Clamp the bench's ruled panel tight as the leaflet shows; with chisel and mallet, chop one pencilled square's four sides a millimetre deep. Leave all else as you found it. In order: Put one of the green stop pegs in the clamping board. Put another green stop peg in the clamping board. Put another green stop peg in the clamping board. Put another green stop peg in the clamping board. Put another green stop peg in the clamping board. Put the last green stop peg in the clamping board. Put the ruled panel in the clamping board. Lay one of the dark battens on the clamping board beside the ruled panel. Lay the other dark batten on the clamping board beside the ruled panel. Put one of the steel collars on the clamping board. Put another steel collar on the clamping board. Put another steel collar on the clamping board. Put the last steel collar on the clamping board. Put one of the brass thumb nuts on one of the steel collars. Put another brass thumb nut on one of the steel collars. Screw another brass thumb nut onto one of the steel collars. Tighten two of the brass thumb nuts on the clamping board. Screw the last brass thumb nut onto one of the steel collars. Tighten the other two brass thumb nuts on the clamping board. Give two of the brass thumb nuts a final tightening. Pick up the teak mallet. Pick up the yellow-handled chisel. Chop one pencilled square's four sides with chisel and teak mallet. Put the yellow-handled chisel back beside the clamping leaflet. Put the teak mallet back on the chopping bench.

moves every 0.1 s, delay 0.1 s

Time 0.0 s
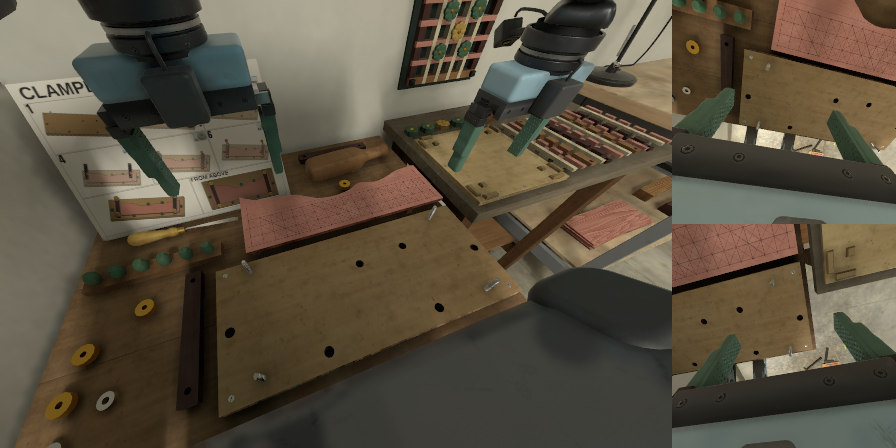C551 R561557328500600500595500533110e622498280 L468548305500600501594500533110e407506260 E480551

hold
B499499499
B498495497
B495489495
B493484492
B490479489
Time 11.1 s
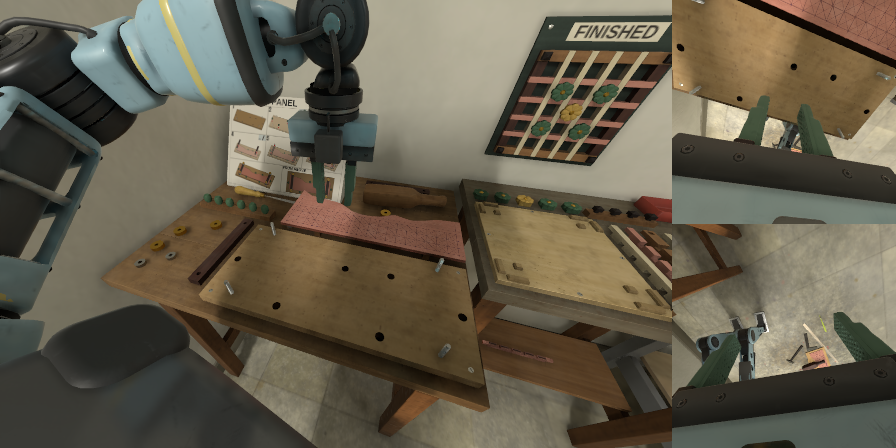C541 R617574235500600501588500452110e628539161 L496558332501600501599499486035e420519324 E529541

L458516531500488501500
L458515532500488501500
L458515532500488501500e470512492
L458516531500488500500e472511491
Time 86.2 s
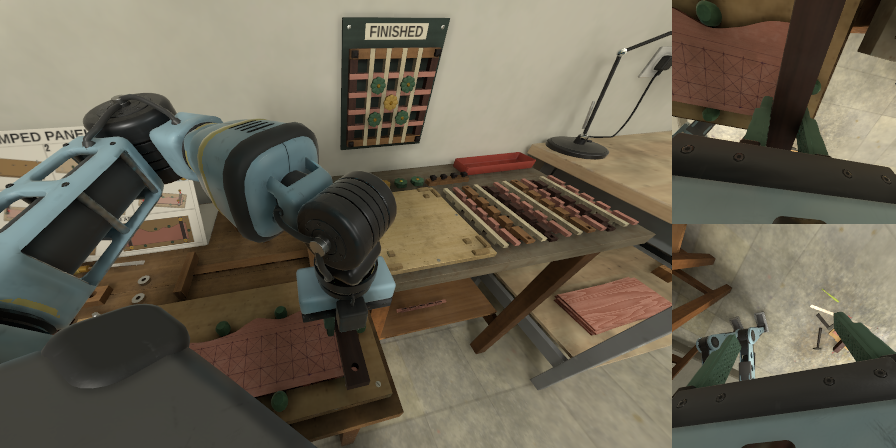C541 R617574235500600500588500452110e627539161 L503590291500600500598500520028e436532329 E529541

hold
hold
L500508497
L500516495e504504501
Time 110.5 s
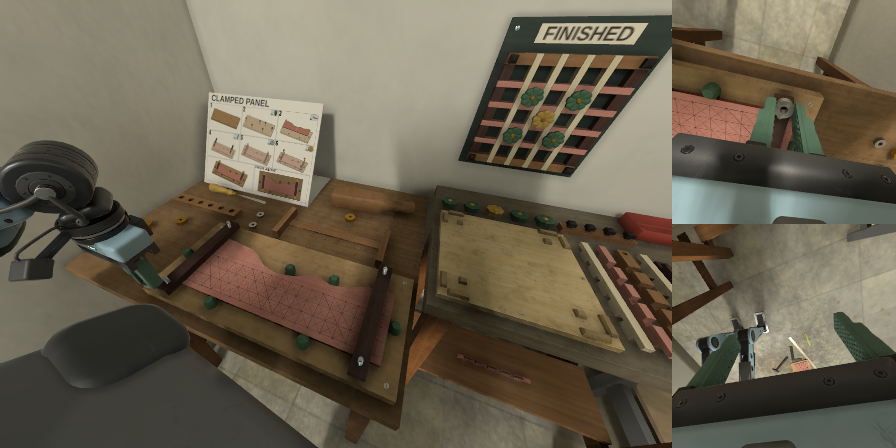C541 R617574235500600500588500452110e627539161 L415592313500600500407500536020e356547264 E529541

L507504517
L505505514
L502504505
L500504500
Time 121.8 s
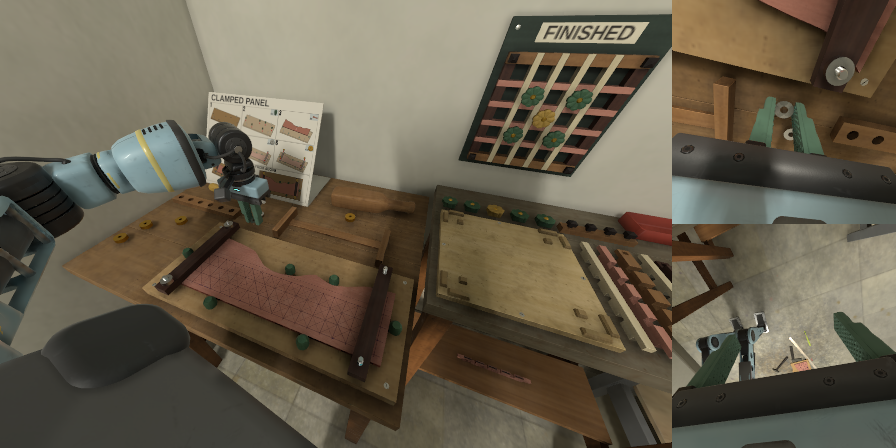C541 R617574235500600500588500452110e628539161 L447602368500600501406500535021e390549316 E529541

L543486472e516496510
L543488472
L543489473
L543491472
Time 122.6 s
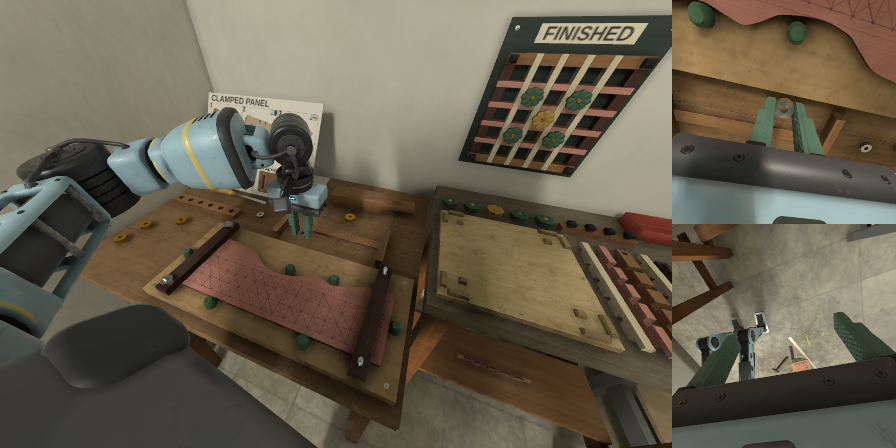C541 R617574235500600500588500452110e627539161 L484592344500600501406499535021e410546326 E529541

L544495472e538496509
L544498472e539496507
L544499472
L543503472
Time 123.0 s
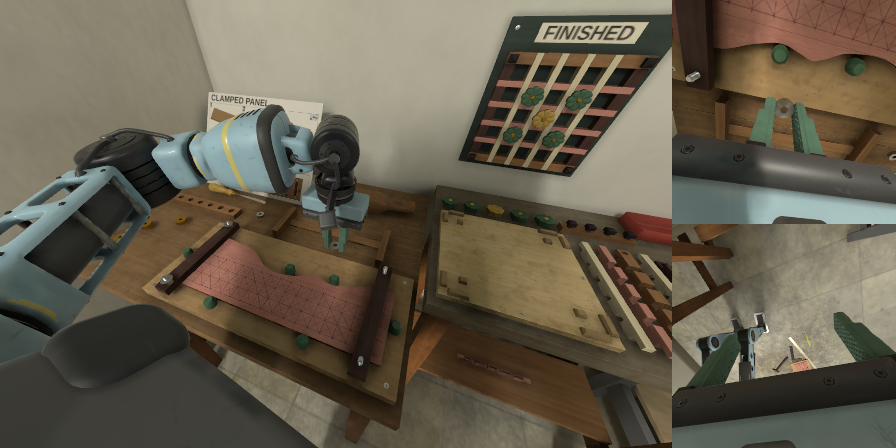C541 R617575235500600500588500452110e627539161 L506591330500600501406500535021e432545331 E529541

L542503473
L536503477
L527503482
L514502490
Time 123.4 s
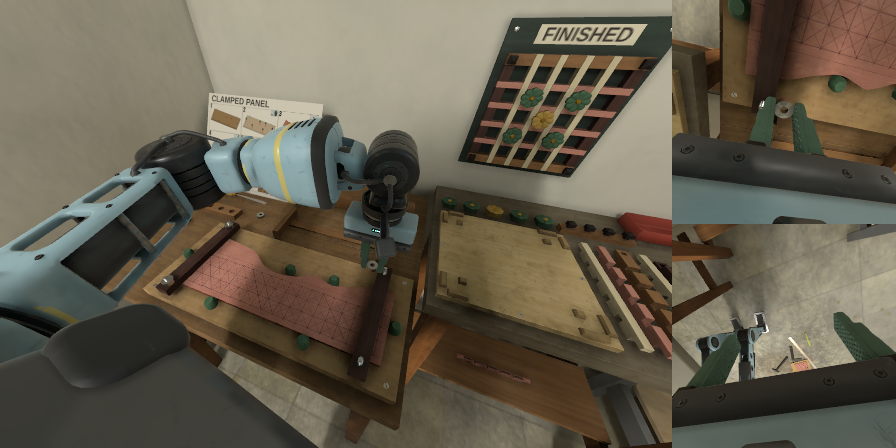C541 R617575235500600500588500452110e627539161 L522592320500600501406499535021e448546330 E529541

hold
L500500500
hold
L501500501
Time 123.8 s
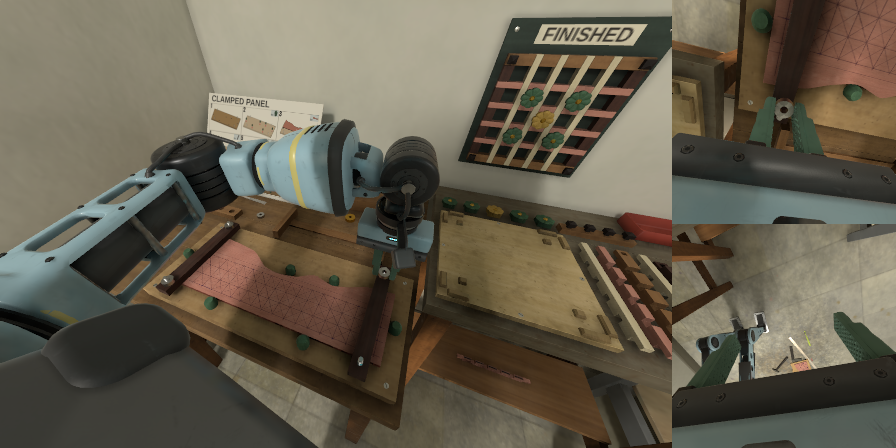C541 R617575235500600500588500452110e628539161 L525592318500600500406500535021e449546330 E529541

L502501506
L503502511
L504503512
L504503511
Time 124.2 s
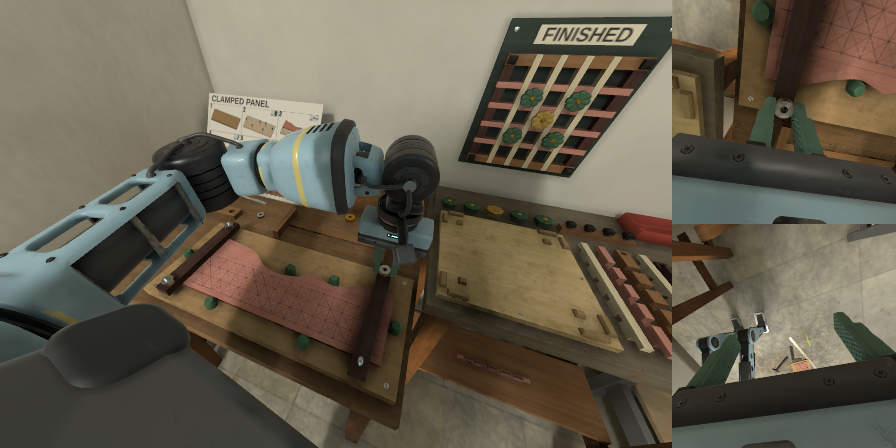C541 R617575235500600500588500452110e627539161 L525593320500600500406500535021e449546330 E529541

L503502506
L501502502
L500504500
L500506500
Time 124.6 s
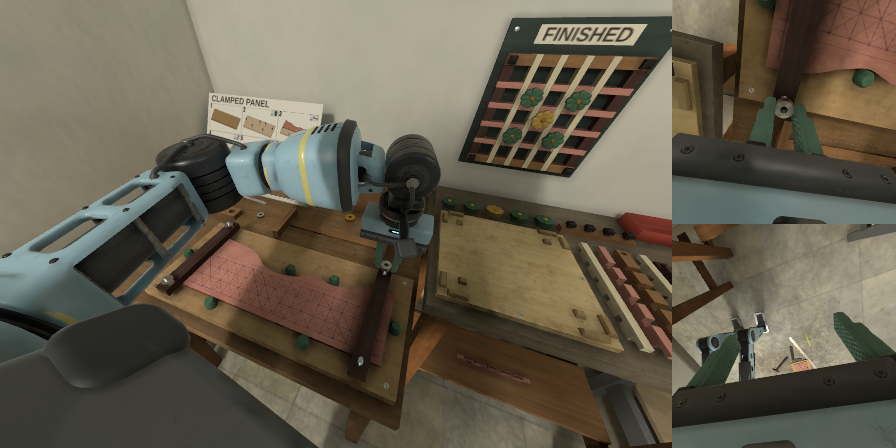C541 R617575235500600500588500452110e627539161 L527594323500600500406500535021e450547330 E529541

L500507500
L500507500
L500507500
L500507500
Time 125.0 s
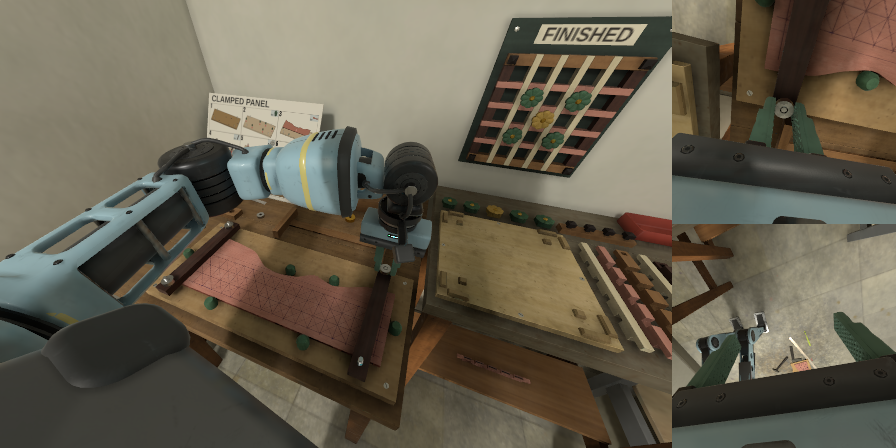C541 R617575235500600500588500452110e627539161 L527597323500600500406500535021e450548330 E529541

hold
hold
hold
L500501500500500500511
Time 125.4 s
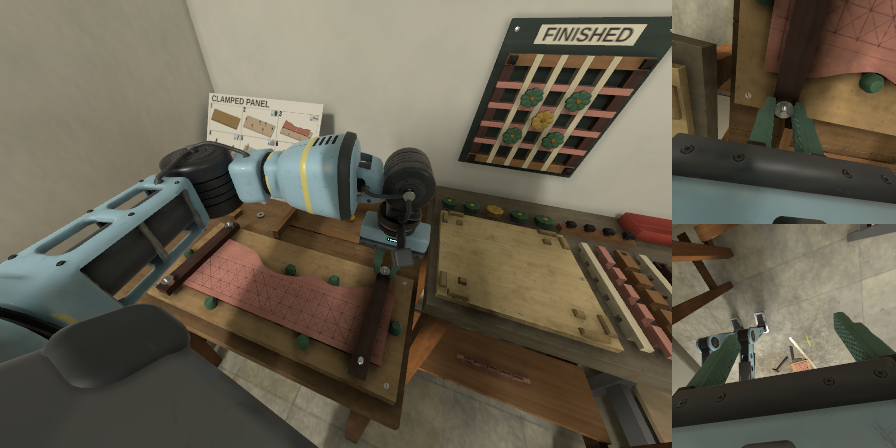C541 R617575235500600500588500452110e627539161 L527598323500600500406500535021e450549330 E529541

hold
hold
hold
L499492500
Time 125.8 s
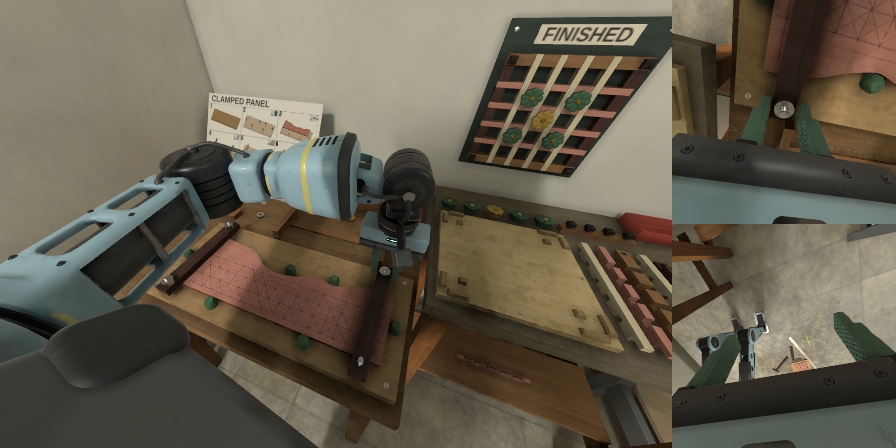C541 R617575235500600500588500452110e627539161 L527598323500600500406500535032e450549330 E529541

L498479501
L490473509
L475477520
L463486527500500500503e462490502
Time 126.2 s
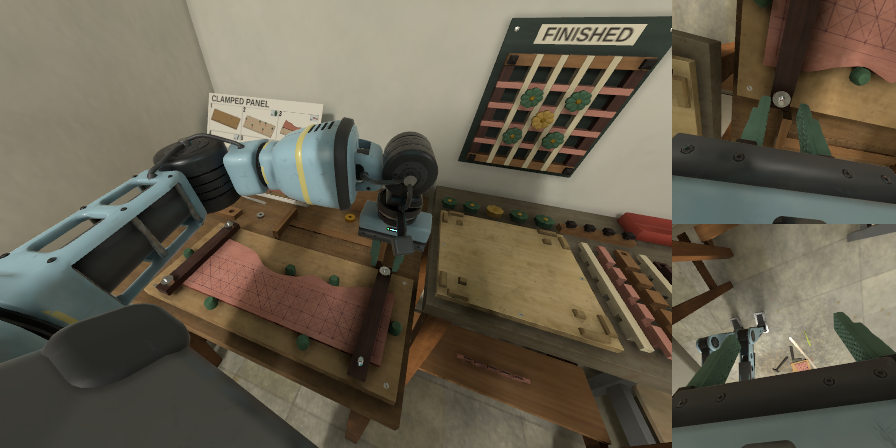C541 R617575235500600500588500452110e627539161 L525591325500600501406500535032e448546330 E529541

L458493530e460496501
L458498531e460500499
L458500531
L459499531
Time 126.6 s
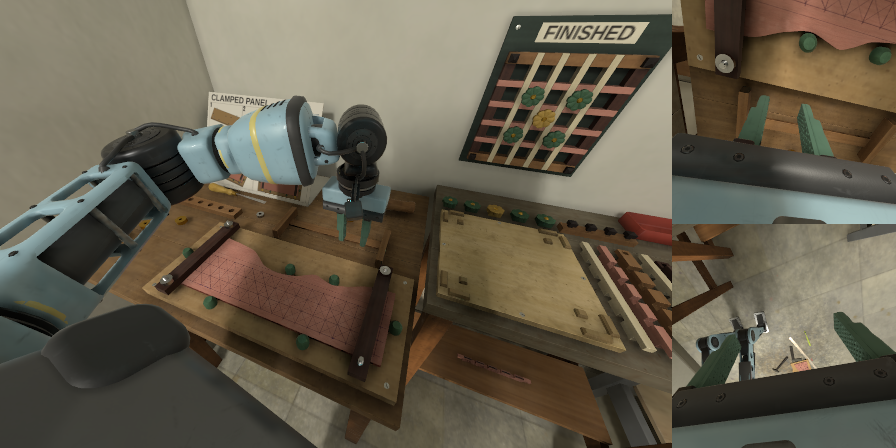C541 R617574235500600500588500452110e627539161 L508587337500600500406500535035e432543330 E529541

L458500531
L458500531
L458500531
L458501531
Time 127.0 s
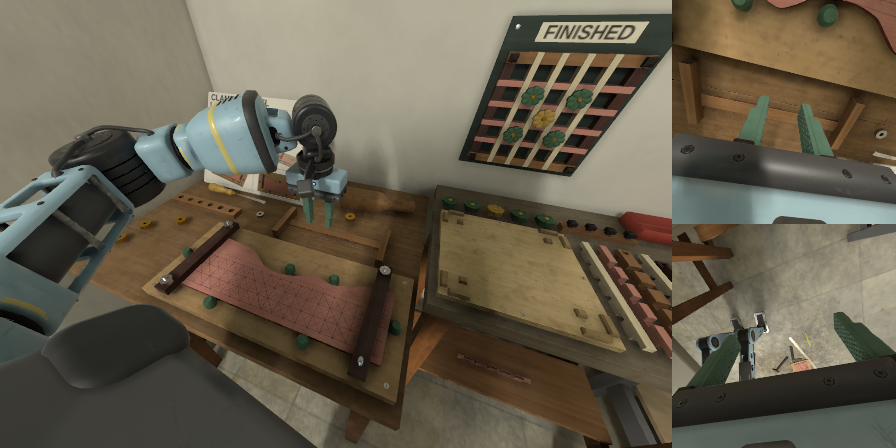C541 R617574235500600501588500452110e627539161 L490586350500600501407500535035e417544328 E529541

L458501531
L459501531e478498491
L459502531500500500500
L459506530
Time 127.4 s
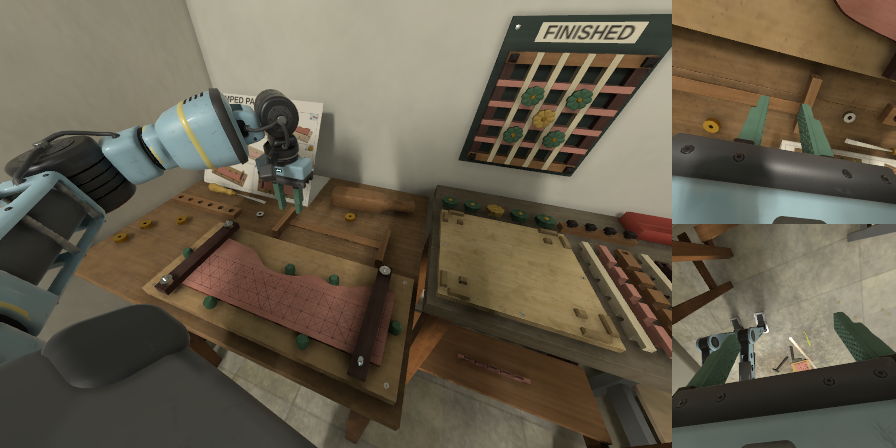C542 R617574235500600500588500452110e627539161 L472587364500600500406500535035e406545324 E529541

L460514529
L463521528
L466528525
L472530521
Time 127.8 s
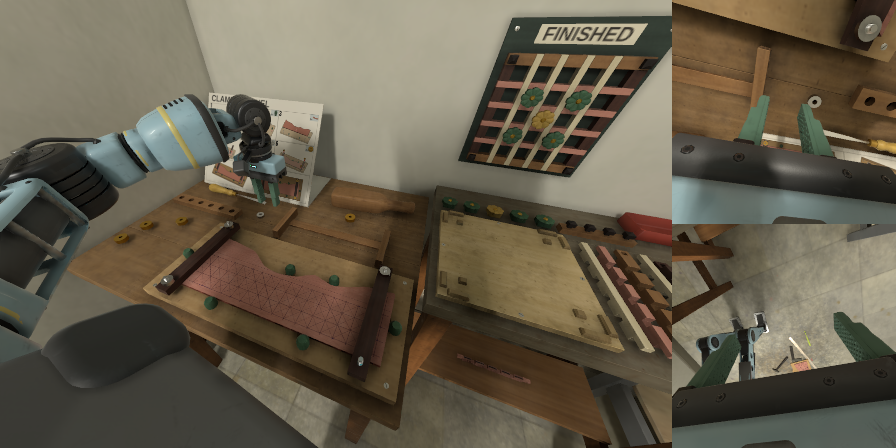C541 R617575235500600500588500452110e627539161 L453594378500600500407500536035e400548322 E529541

L479528515
L488519509
L495508504
hold
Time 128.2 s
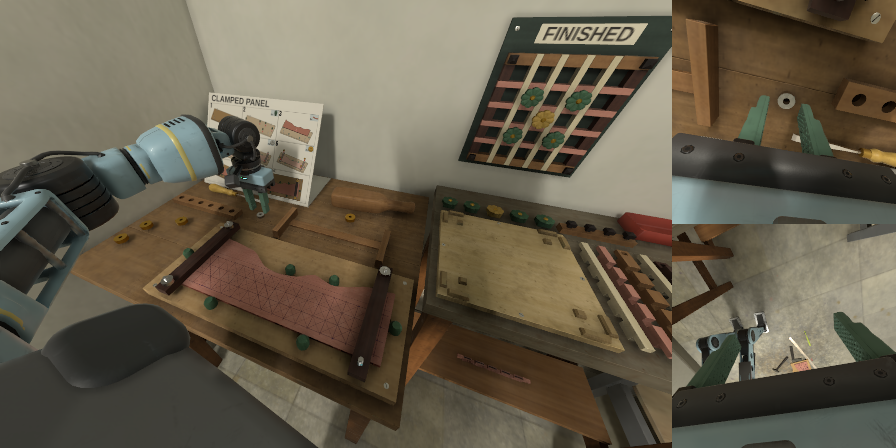C541 R617575235500600500588500452110e627539161 L445604384500600500407500535035e399551321 E529541

hold
hold
hold
L500505499
L500510499
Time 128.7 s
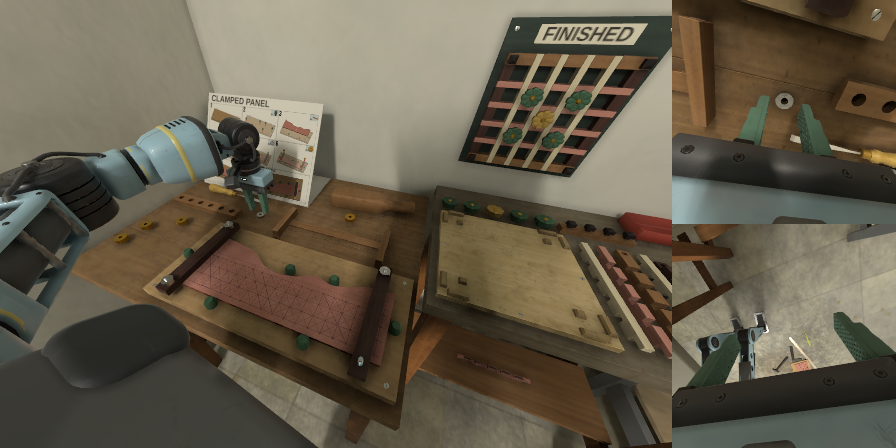C541 R617575235500600500588500452110e627539161 L445604384500600500406500535035e399551321 E529541

L500512499
L500510499
L500506500
hold
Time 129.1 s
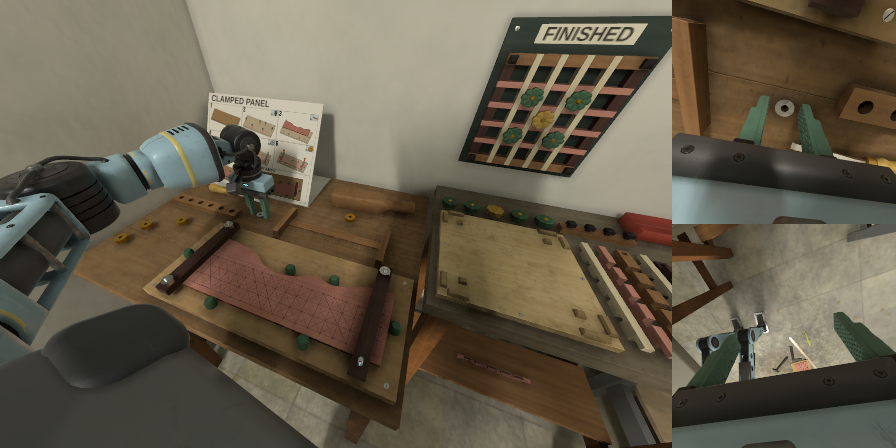C541 R617575235500600500588500452110e627539161 L445609383500600500407500535035e399552321 E529541

L500500500
L500500500500500500465
L500500500
hold
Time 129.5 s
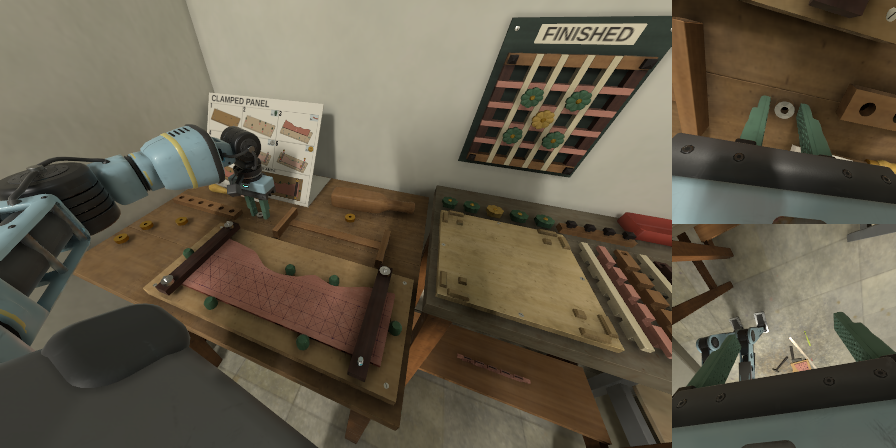C541 R617575235500600500588500452110e627539161 L445609384500600500406500535026e399553321 E529541

hold
hold
hold
L501486498
L503470496
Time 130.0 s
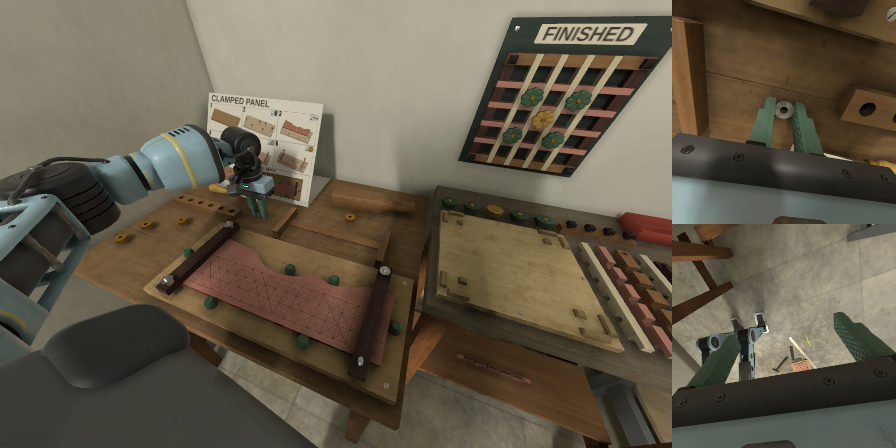C542 R617575235500600500588500452110e627539161 L445607383500600500407500535021e399552321 E529541

L507460488e496484499
L512459479
L517462471
L521469465
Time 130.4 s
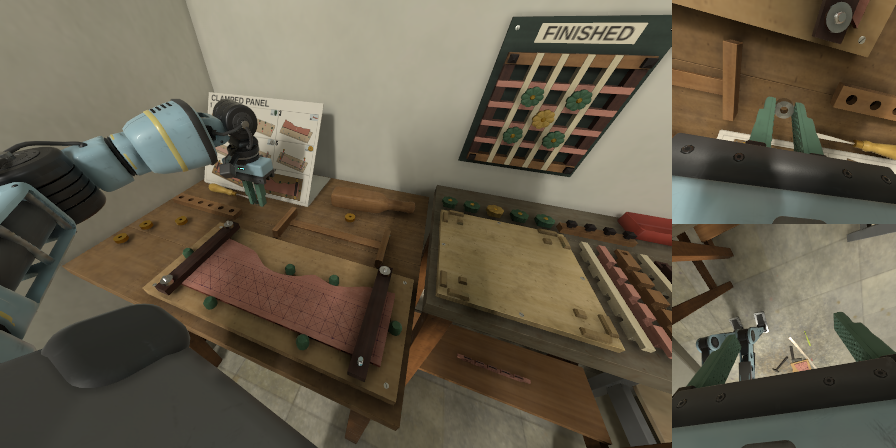C541 R617574235500600500588500452110e627539161 L450590375500600501406500535021e396546320 E529541

L524482460
L526492456
L527498454
L527500454e502497501
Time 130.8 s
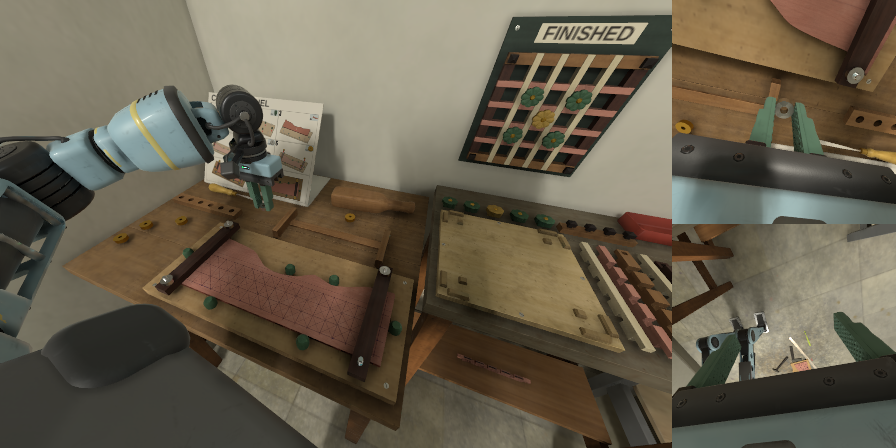C541 R617574235500600500588500452110e627539161 L459585359500600501406500535021e395545319 E529541

L527501454
L528501454
L528501454
L527500455
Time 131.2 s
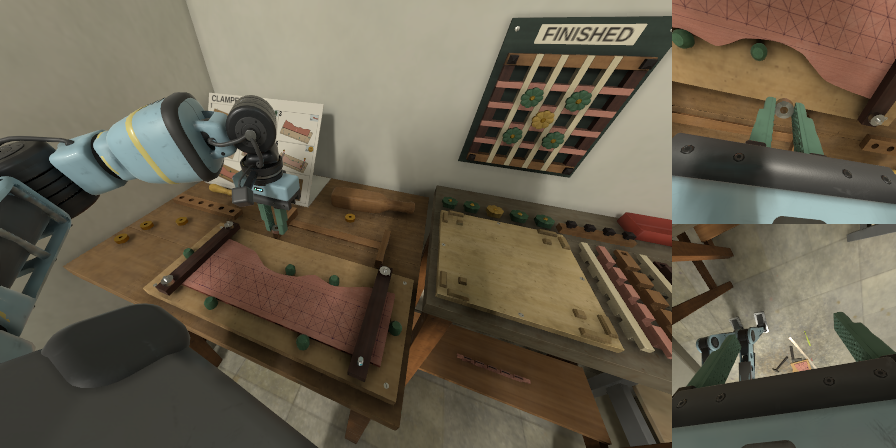C541 R617575235500600500588500452110e627539161 L472585337500600501406500535021e398544321 E529541

L527500455e521496510
L527500455e525495511
L527500455e528496512
L527500455e531496512
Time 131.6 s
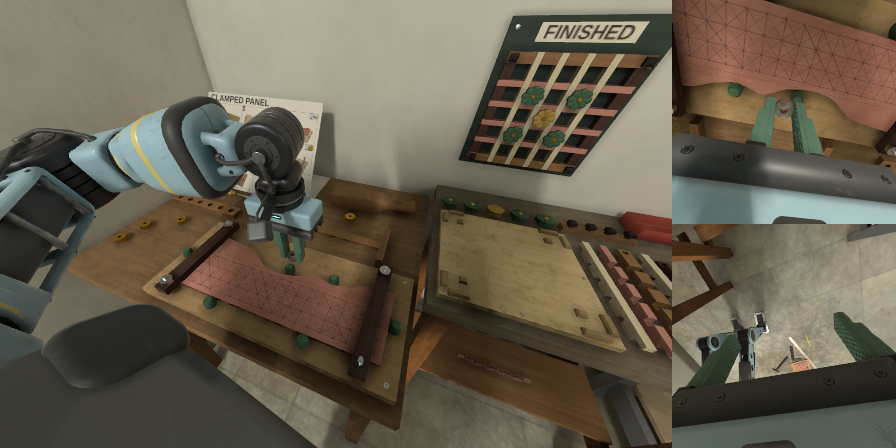C541 R617574235500600500588500452110e627539161 L482584319500600501406500535021e405542324 E529541

L527499455e538493511
L527499455
L526502454
L526503455
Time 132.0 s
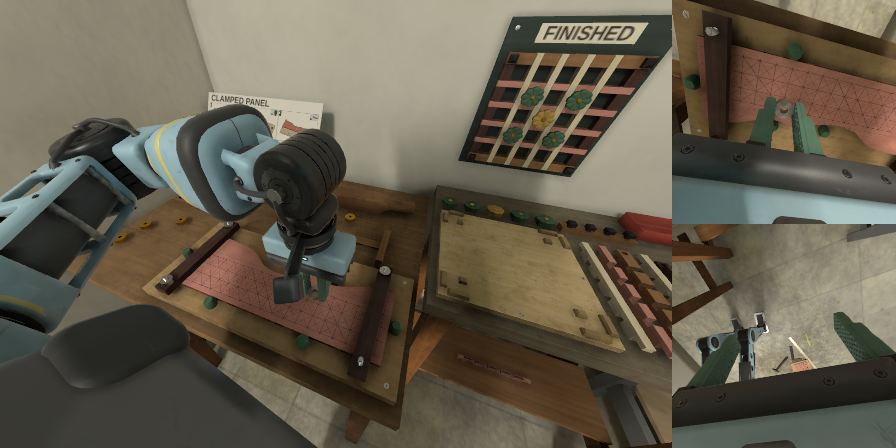C541 R617574235500600500588500452110e627539161 L495585297500600501407500535021e426540330 E529541

L527507456
L525511458
L521514465e543501498
L515513474
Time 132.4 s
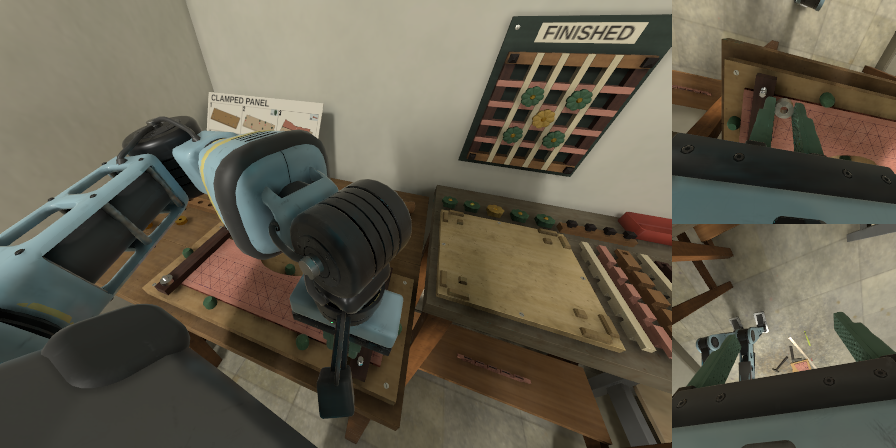C541 R617574235500600500588500452110e627539161 L506589280500600501407500536021e448540330 E529541

L508507486
hold
hold
hold
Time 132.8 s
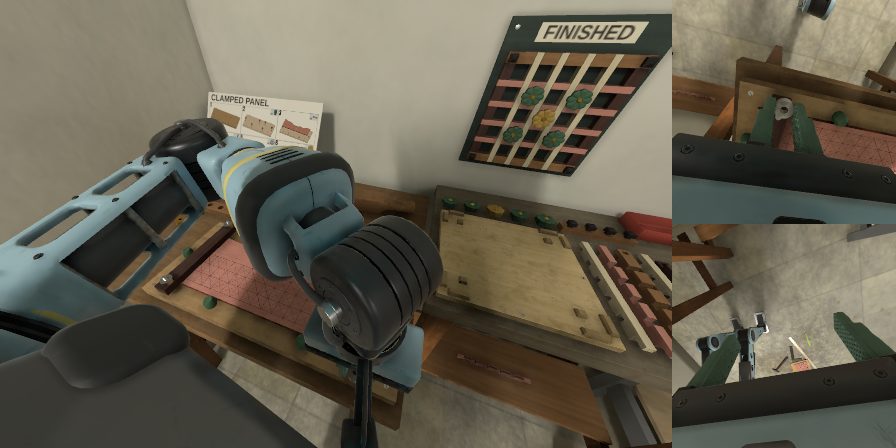C541 R617574235500600500588500452110e627539161 L508591276500600500406500535021e452540329 E529541

L503502506
L505504511
L506504513
L505503512500501500500
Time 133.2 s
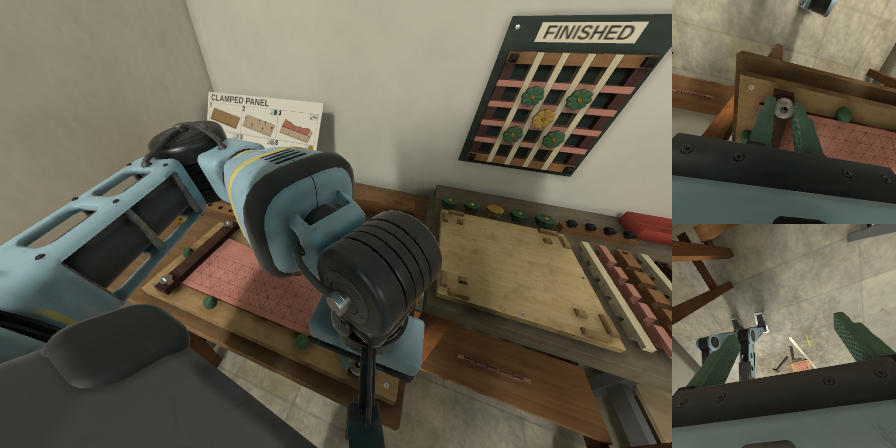C541 R617574235500600500588500452110e627539161 L509592279500600500406500535021e451541329 E529541

L503503507
L501503502500500500500
L501504500
L500505499
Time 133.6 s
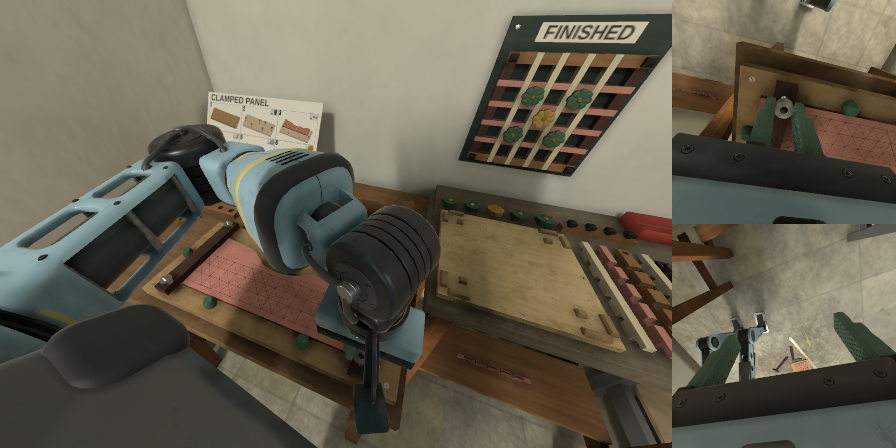C541 R617574235500600500588500452110e627539161 L511594282500600500407500536021e450542330 E529541

L500507500
L500509500
L500507500
L500506500
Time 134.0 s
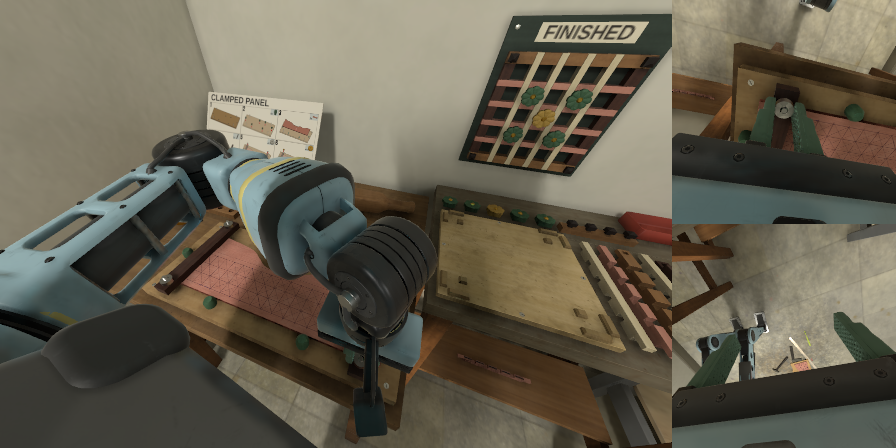C541 R617574235500600500588500452110e627539161 L511597281500600500407500536021e450544330 E529541

L500504500
hold
hold
L500501500500500500511
hold
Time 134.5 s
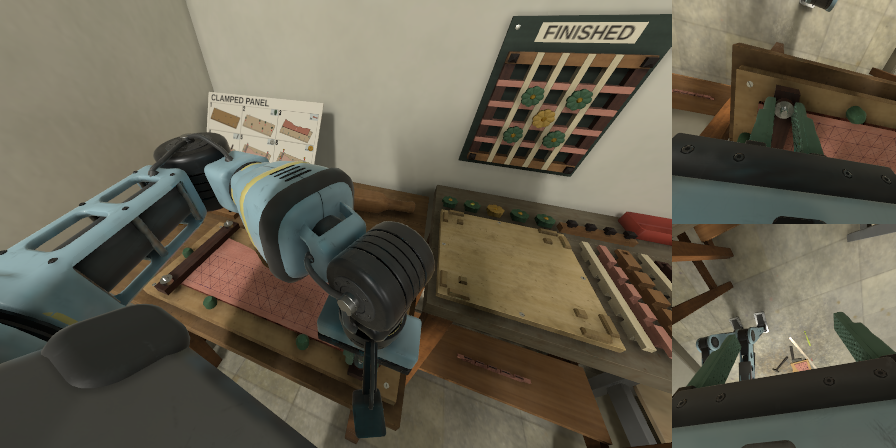C541 R617574235500600500588500452110e627539161 L511598281500600500407500536021e450545330 E529541

hold
hold
L500492501
L500478504
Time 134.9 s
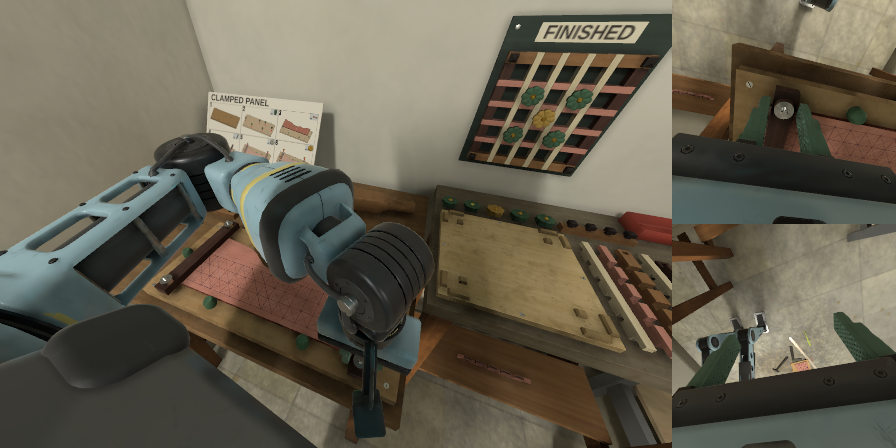C541 R617574235500600500588500452110e627539161 L510598281500600500407500536032e450544330 E529541

L497474516
L493481535
L486489546500500500510
L477493547e454498500
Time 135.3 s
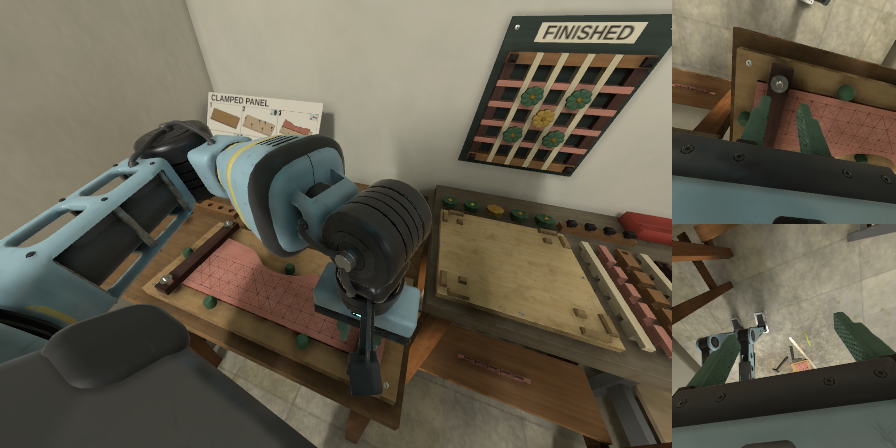C541 R617574235500600500588500452110e627539161 L508589292500600500407500536032e439541331 E529541

L467496540e449500497
L459498532e446502493
L453499527e444502488
L452499526
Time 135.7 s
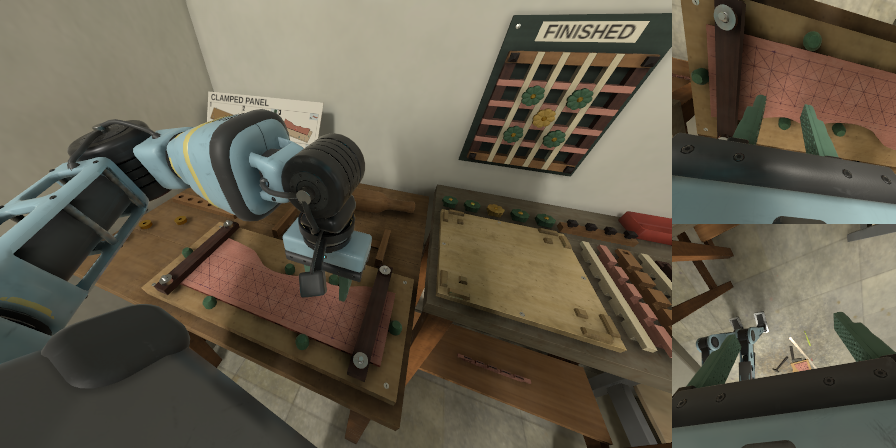C542 R617574235500600500588500452110e627539161 L496587306500600500407500536042e422541329 E529541

L452501524
L452500524
L452500525
L452500525
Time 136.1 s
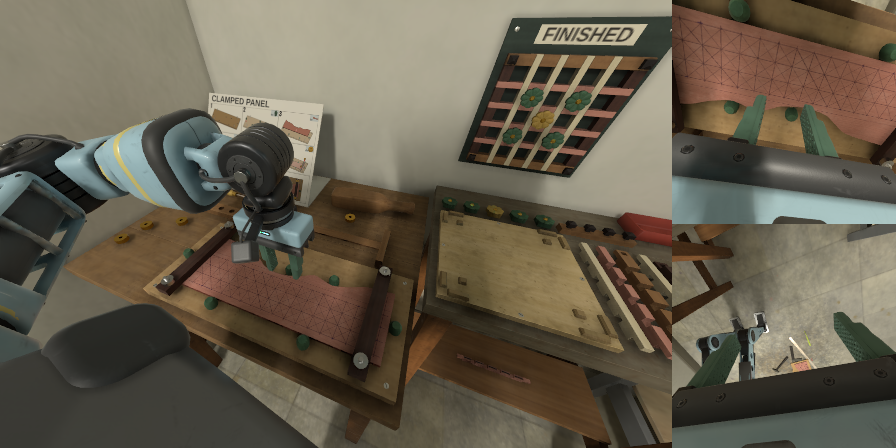C541 R617575235500600500588500452110e627539161 L475588318500600500407500536042e398544321 E529541

L452500525
L452500524
L452500524
L452500525
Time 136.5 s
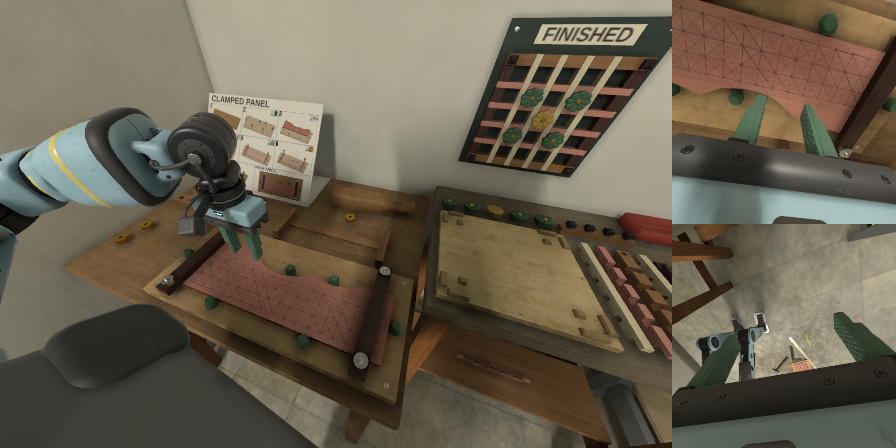C541 R617575235500600500588500452110e627539161 L454588328500600500407500536042e381546308 E529541

L452500525
L452500525
L452500525
L452500525
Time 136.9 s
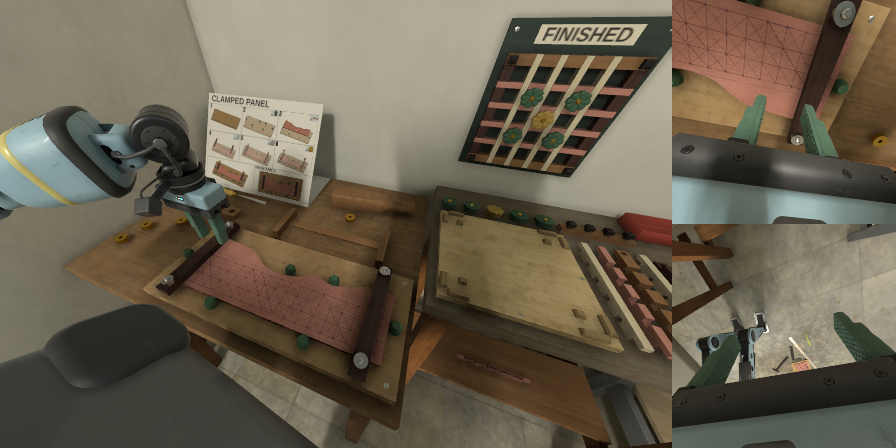C541 R617575235500600500588500452110e627539161 L431588341500600500407500536042e369546294 E529541

L452500525e491502487
L452500525500500501500e493503490
L452500525e495502493
L452499525e497500496
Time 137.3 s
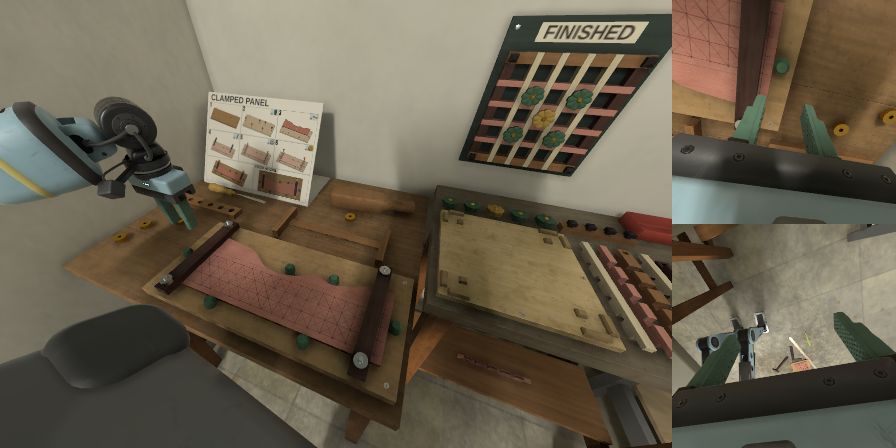C541 R617574235500600500588500452110e627539161 L412587350500600500407500536042e366546290 E529541

L451501523e498500498
L451504521e499500499
L450508517e498500499
L450513512e497501497
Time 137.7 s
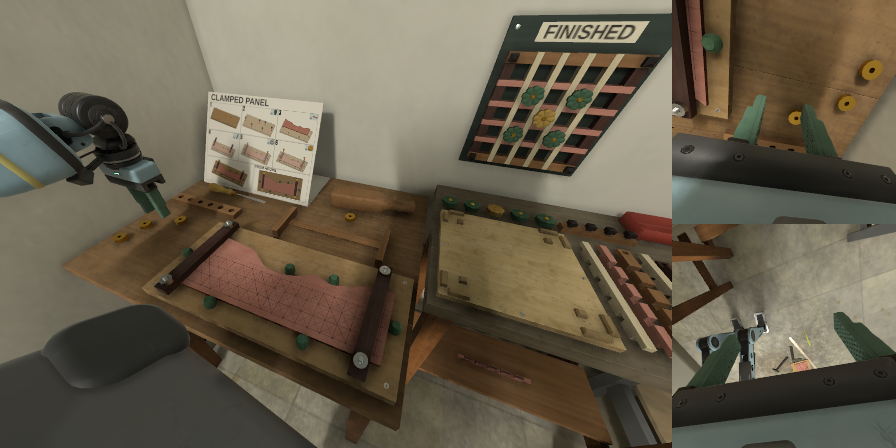C541 R617574235500600500588500452110e627539161 L388588361500600500407500536042e365546288 E529541

L450519504e496501493
L452524496e493501488
L459525492e492502487
L469522490
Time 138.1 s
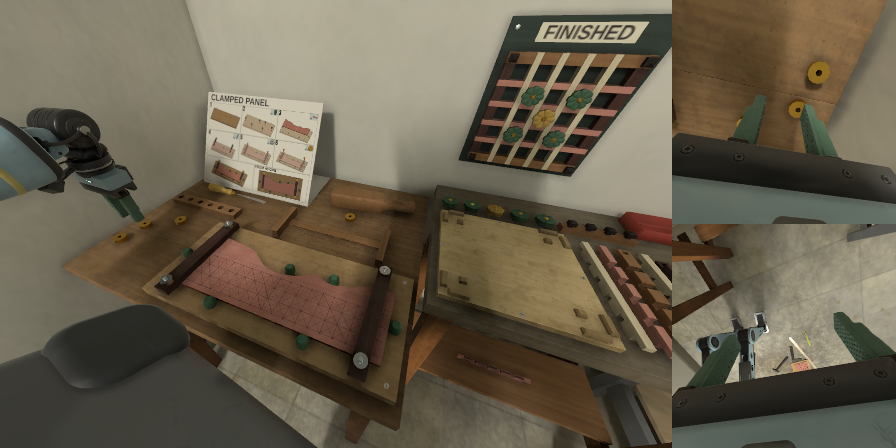C541 R617574235500600500588500452110e627539161 L367597361500600500407500536042e363546284 E529541

L481515492
L492507496500500500500
L499502499
hold
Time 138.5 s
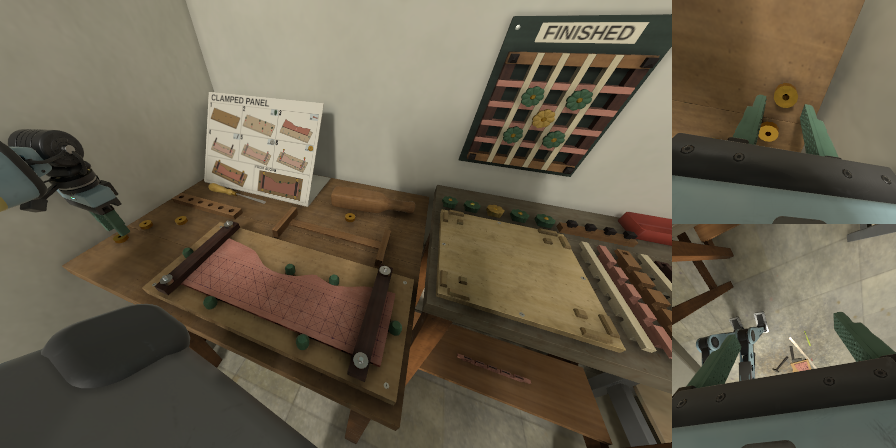C541 R617574235500600500588500452110e627539161 L360602359500600500407500536042e362547282 E529541

hold
L499506498
L498513496500499500500
L498515496
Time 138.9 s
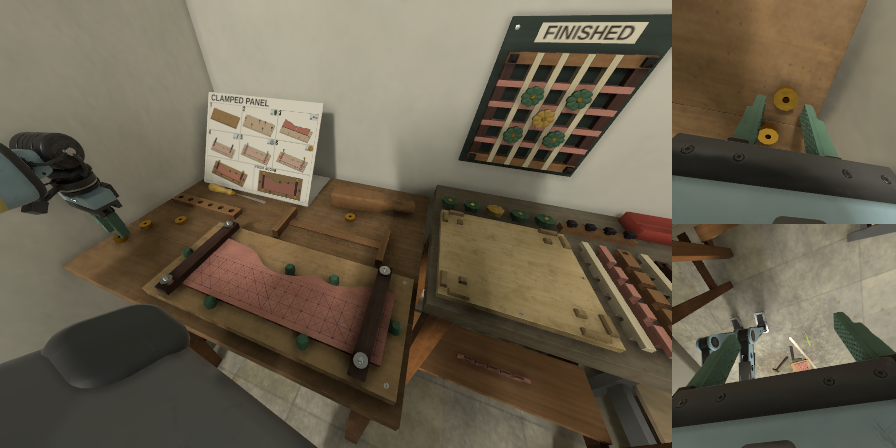C541 R617574235500600500588500452110e627539161 L360604358500600500407500536042e362547282 E529541

L499513498
L499508499
L500503500
hold
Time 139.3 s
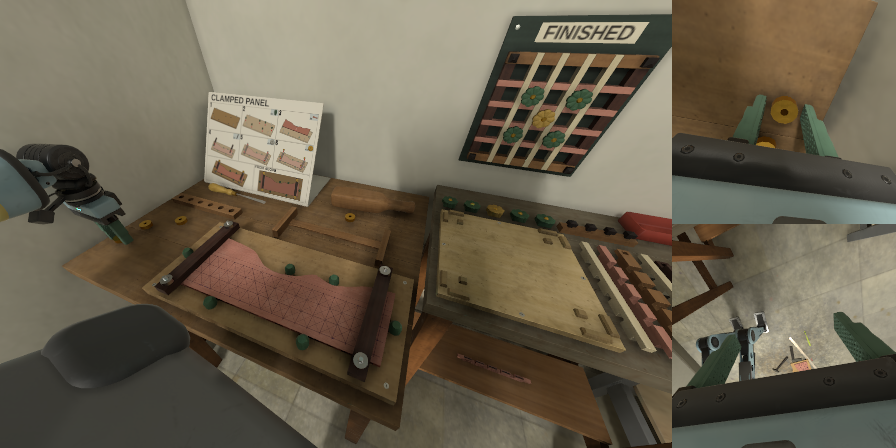C541 R617574235500600500588500452110e627539161 L360609358500600500406500535042e361547281 E529541

L500500500500500500460
L500500500500500500460
L500500500500500500460
hold
